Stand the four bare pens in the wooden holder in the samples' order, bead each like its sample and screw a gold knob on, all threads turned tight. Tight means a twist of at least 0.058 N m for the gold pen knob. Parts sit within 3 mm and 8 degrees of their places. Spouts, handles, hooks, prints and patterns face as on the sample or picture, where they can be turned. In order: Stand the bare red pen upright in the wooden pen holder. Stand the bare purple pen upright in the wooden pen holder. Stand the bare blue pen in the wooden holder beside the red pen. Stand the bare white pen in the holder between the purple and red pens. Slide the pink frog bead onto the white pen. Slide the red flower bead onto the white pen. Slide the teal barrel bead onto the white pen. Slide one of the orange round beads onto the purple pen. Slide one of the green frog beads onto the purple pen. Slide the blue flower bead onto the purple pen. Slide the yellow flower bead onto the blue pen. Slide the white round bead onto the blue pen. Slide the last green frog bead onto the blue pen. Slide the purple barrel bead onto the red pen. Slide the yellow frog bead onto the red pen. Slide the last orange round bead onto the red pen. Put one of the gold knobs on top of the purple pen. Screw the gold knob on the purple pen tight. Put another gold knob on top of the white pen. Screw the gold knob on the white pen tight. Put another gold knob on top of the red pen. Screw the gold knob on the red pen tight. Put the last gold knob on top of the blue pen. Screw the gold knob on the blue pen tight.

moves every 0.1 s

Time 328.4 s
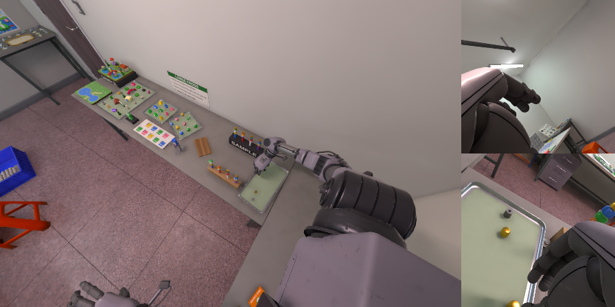C560 R549727345500600500424500435022t515528624i522566626m505565625r489540566l473538559e593631306 L405649216423561520558579481096t515512623i526395624m505394625r484394622l460398603e512648140

R500510500
R499517500
R500522501
R500523500
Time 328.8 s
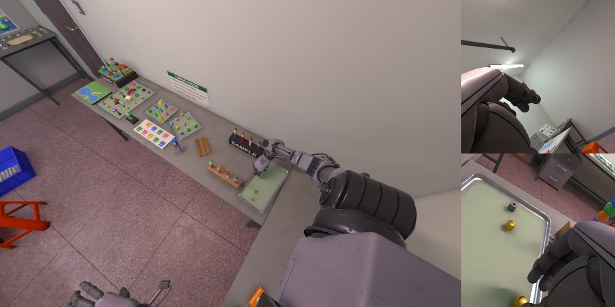C560 R549733346500600500424500435022t515528624i522566626m505565625r489540566l473538559e586634306 L405649216423561520558579481096t515512623i526395624m505394625r484394622l460398603e512648140

R500521500500499500500
R500514500
R499508500
R501503500
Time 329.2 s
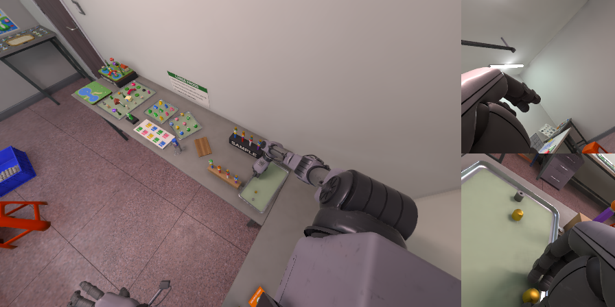C560 R548740346500600500425500434022t515528624i522566626m505565625r489540566l473538559e577637307 L405649216423561520558579481096t515512623i526395624m505394625r484394622l460398603e512648140

hold
hold
Rt500504500i500495500m500496500
Rt500505500i499494500m500495500
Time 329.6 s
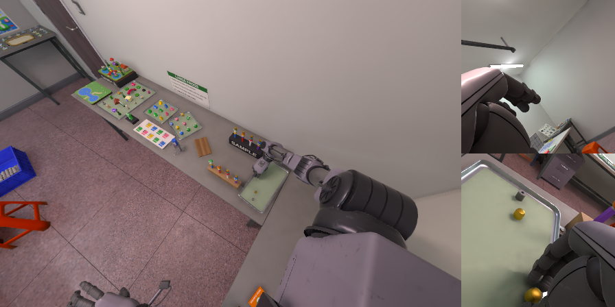C560 R549740345500600500425500434018t515530624i522563626m505563626r489540566l473538559e577637307 L405649216423561520558579481096t515512623i526395624m505394625r484394622l460398603e512648140

Rt500505500i499493500m500495500
Rt500505500i499493500m500494500
Rt500504500i499493500m500494500
Rt500501499i500497499m500499499
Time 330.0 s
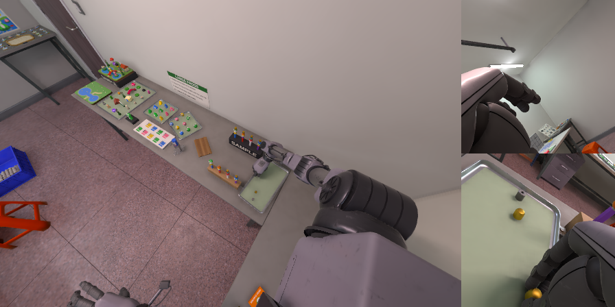C560 R549740346500600500425500434009t515533625i521557627m505558626r489540566l473538559e577637307 L405649216423561520558579481096t515512623i526395624m505394625r484394622l460398603e512648140

Rt500506498i500497498m500499498r500500499
Rt501511497i500496498m500497498r500500497l500500498
Rt501513496i500494498m500495498
Rr500500497l500500497
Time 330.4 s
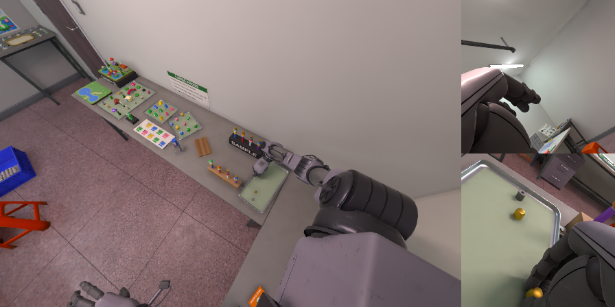C560 R549740345500600500425500434008t515535624i521557626m505558625r489540563l473538558e577637307 L405649216423561520558579481096t515512623i526395624m505394625r484394622l460398603e512648140

Ri499493498m500494498r500500497
Rl500500498
Rr500500497l500500498
hold
Rr500501497l500500498
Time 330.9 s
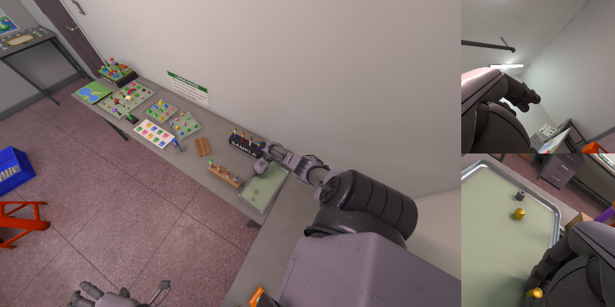C560 R549740345500600500425500434007t515535624i521557626m505558625r489540559l473538555e577637307 L405649216423561520558579481096t515512623i526395624m505394625r484394622l460398603e512648140

R499498500
R499494500r500501498l500501498
R496487501
R491478501500498500500
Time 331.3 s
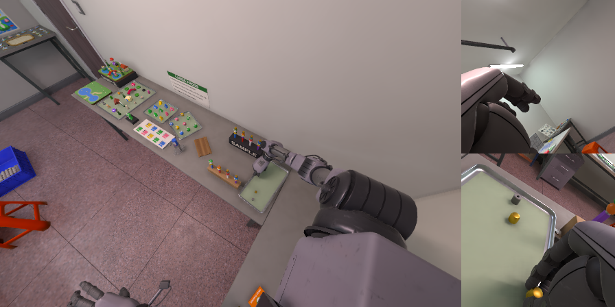C560 R547736346500600500425500434007t515535624i521557626m505558625r488541557l473538553e580636306 L405649216423561520558579481096t515512623i526395624m505394625r484394622l460398603e512648140

R483471500500496500500r500501499l500501499
R475467499500494500500
R469465499500493500500
R465467500500492501500t502511497r500501499l500501499
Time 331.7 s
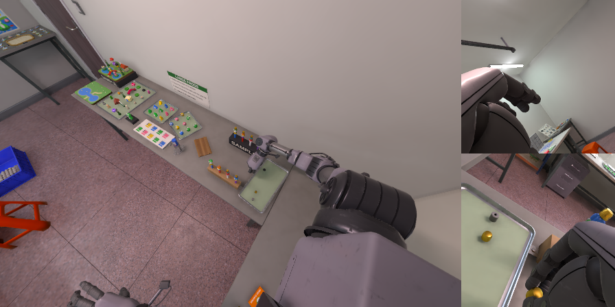C560 R536722345500600501431501427007t515535624i521557626m505558625r488542556l472539552e587634306 L405649216423561520558579481096t515512623i526395624m505394625r484394622l460398603e512648140

R461468500500492500500
R460470500499492500500
R458471500499492500500
R458474500500493500500
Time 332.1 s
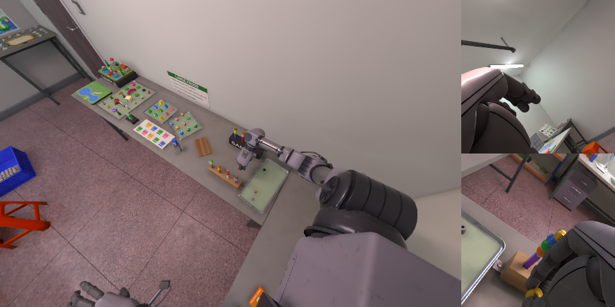C560 R520710346500600500440500420007t516535624i521557626m505557625r488543555l472540551e580635308 L405649216423561520558579481096t515512623i526395624m505394625r484394622l460398603e512648140

R457475500500493500500
R455476499500492500500
R455479500500492500500
R453482499500492500500
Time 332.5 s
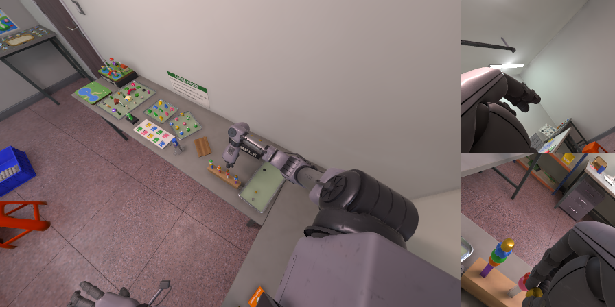C560 R501700346500600501450500414007t516535624i521557626m505557625r488543555l472540551e564639308 L405649216423561520558579481096t515512623i526395624m505394625r484394622l460398603e512648140

R455487499499492500500
R457492500500493500500
R465498500500494500500
R476502500500496500500
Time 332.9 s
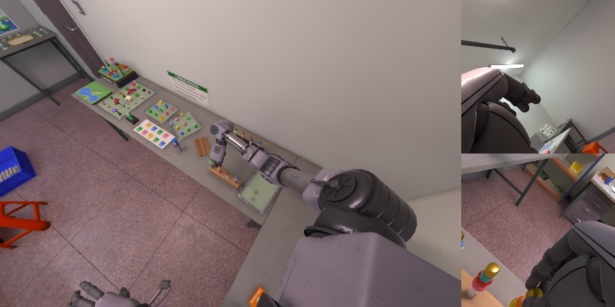C560 R485698345500600500458500409007t516535624i521557626m505557625r488543555l472540551e543638308 L405649216423561520558579481096t515512623i526395624m505394625r484394622l460398603e512648140

R487503500500498500500
hold
hold
hold
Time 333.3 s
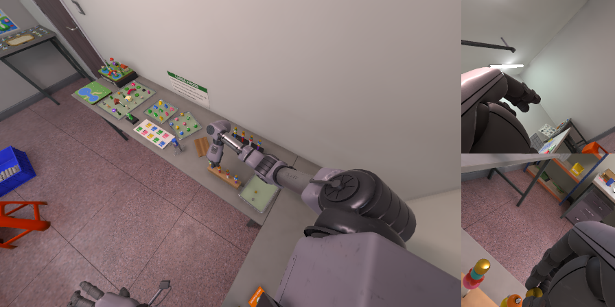C560 R483698345500600500459500409007t516535624i521557626m505557625r488543555l472540551e538637308 L405649216423561520558579481096t515512623i526395624m505394625r484394622l460398603e512648140

hold
R500501499
R501503499t500511496
R502505498500499500500
R502507499
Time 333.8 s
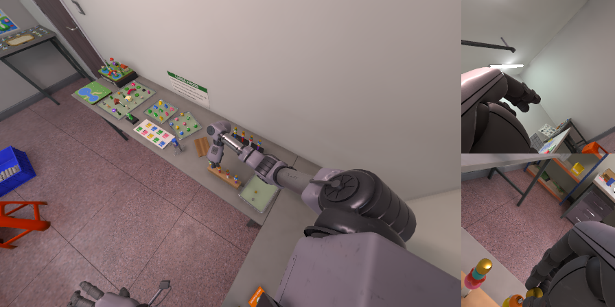C560 R483699345500600500460500409007t515535624i521557626m505558625r488543555l472540551e538638307 L405649216423561520558579481096t515512623i526395624m505394625r484394622l460398603e512648140

R501509499
R501509499
R500508499
R500507499
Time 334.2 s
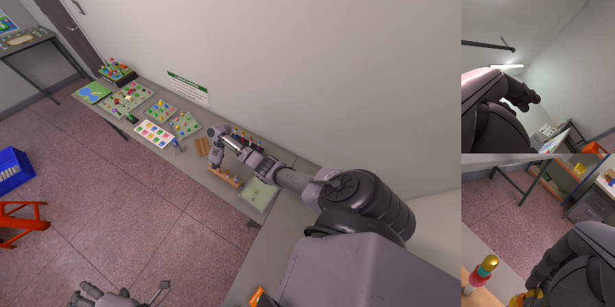C560 R484703345500600500460500408007t515535624i521556626m505558625r488543555l472540551e537638307 L405649216423561520558579481096t515512623i526395624m505394625r484394622l460398603e512648140

R500505500501500500500
R500504500501504500500
R500502500500523500500
R501502500500543500500
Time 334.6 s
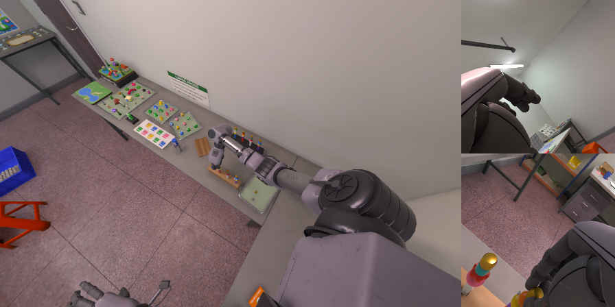C560 R483704345500600501449501414007t514535624i521556626m505558625r488543555l472540551e541639306 L405649216423561520558579481096t515512623i526395624m505394625r484394622l460398603e512648140

R502502499500555500500
R501502499500557500500
R500502499500558501500
R499502499500557501500
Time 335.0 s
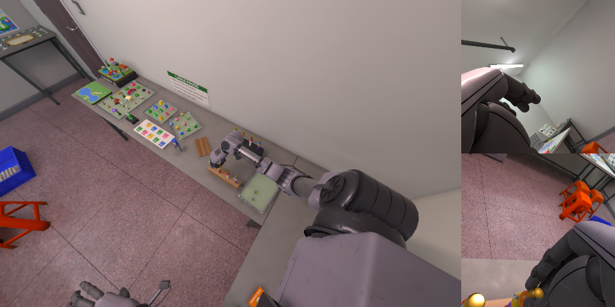C560 R483704345501600501403501476007t514535624i521556626m505557625r488543555l472540551e561646296 L405649216423561520558579481096t515512623i526395624m505394625r484394622l460398603e512648140

R499502499500558501500t502511497
R499502500500558501500
R500502500501558500500
R500502499501558500500
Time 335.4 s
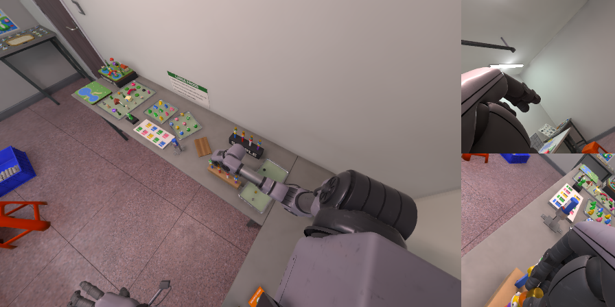C560 R483704345501600499416501554007t515534624i521556626m505557625r488543555l472540551e562652278 L405649216423561520558579481096t515512623i526395624m505394625r484394622l460398603e512648140

R500502499501557500500
R499502500501557500500
R499502500500558499500
R499501500500558499500
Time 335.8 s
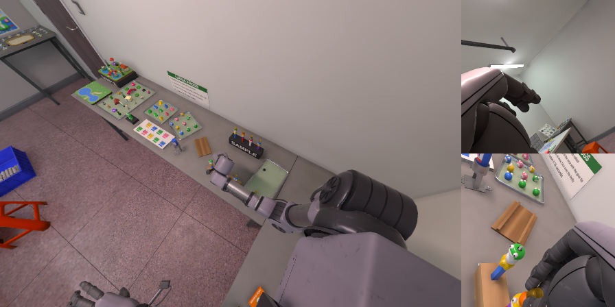C560 R482704346500600499481501598007t515534624i521556626m505557625r488543555l472540551e548653267 L405649216423561520558579481096t515512623i526395624m505394625r484394622l460398603e512648140

R500501500501559499500
R501502500501558499500
R501501500500558499500
R501501500499558499500
